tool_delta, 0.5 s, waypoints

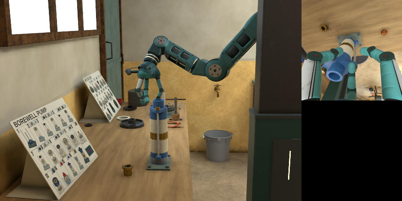R -13 308 1522, -1 99 -12, 73 9 68, 41, tips 0 -31 152, 27 15 152, -22 12 151. Base. Camera 565, 0 20 98, 100 2 0

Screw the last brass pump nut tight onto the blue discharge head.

R490529500500500502506t500500500i500500500m493504502 B500500500
